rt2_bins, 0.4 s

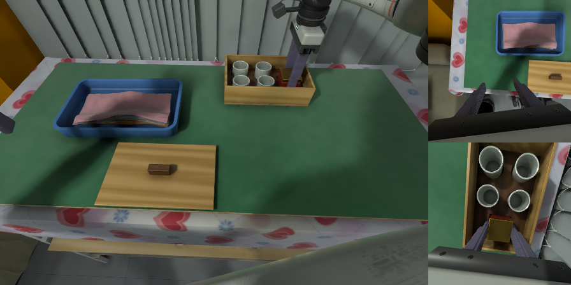R 630 -363 53, 0 0 -100, 97 -25 0, 58. L 443 314 198, 19 -1 -98, -5 -100 0, 80. Base. Head -12 53. Camera 142 -16 456, 58 -13 -80, -22 -98 0

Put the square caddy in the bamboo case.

0 128 128 128 128 128 128 111 128 128 128 128 128 128 96 128 128 128 128 128
